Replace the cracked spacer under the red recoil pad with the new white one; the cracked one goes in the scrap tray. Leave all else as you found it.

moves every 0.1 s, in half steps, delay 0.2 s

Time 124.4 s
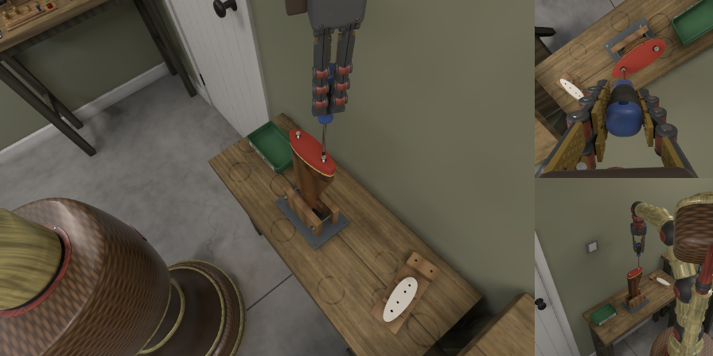C558 R511578331499600500490500600030e412487301

R502476498500506498500
R516466489500520500500
R534468479500536500500
R559490468502554500500
R570522463502568500500
R570556463500574502500
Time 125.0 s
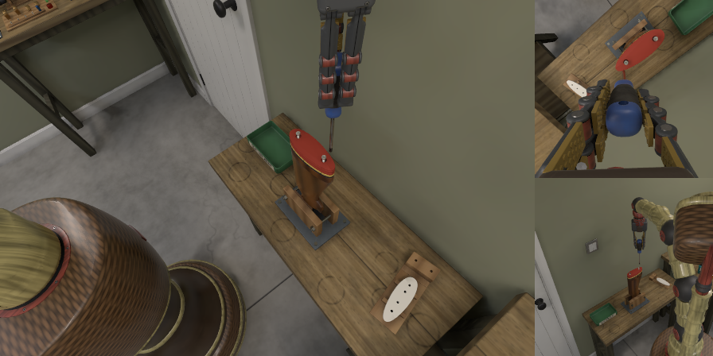C558 R515572328500600500505500600030e414487300

R559576468501574504500
R545592472506574507500
R536598478510576508500
R529604482516576509500
R524608487520574510500
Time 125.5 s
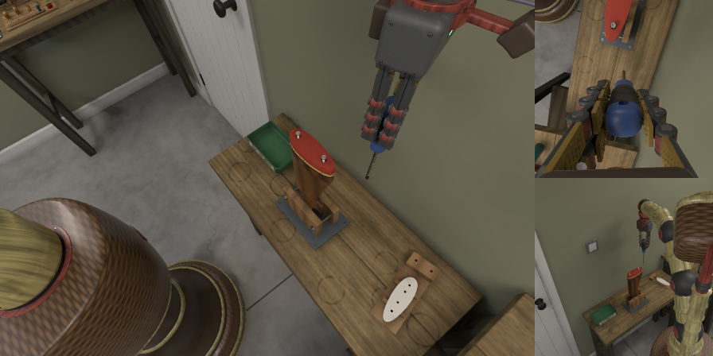C558 R533591319495600504570500571030e435502298

R518608490522574508500
R514610491524576505500
R511610494525576501500
R509610496524574499500
R507610496524574495500
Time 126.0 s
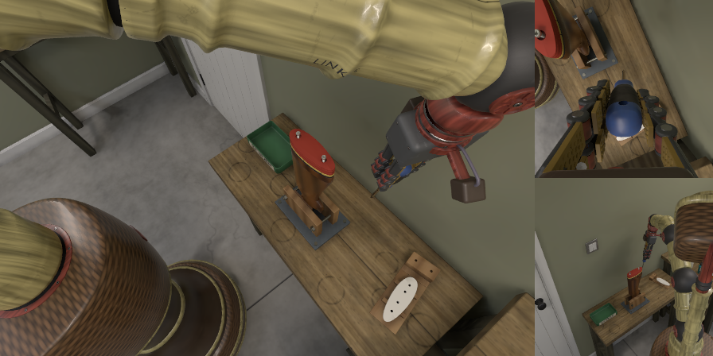C558 R540621316497597526600500510030e444513291

R506612499525574493500
R504610497522574489500
R504604497520570488500
R499594496514556489500
R493584495507538493500
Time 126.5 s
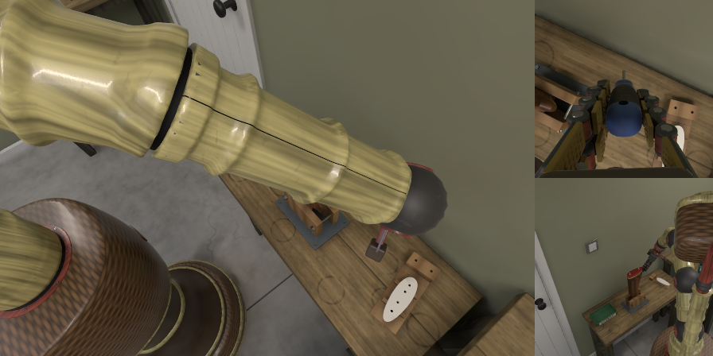C558 R543648316521590539587501451030e445519287

R488568492500520498500
R481556486493508504500
R473548477488502511500
R466546472483500518500
R461554471478500523500
